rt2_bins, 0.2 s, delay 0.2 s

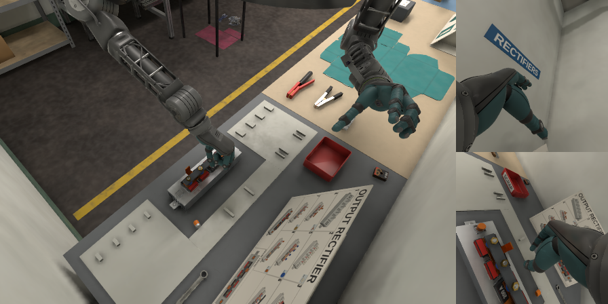R 349 -175 107, 26 -5 -96, 19 98 0, 14, tips 15 26 125, 15 67 126, 6 43 74, -10 40 66. L 460 93 445, 77 -61 -15, -50 -44 -75, 96, tips 15 12 123, 21 -106 124, 4 -106 125, -13 -107 122. Base. Camera 800 -137 805, -58 -2 -81, -7 100 3

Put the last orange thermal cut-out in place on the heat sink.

0 149 118 123 128 113 155 217 128 128 128 128 128 128 128 128 128 128 128 128 128 128 128 128 128 128 0 128 128 128 128 128 128 128 128 128 128 128 128 128 128 128
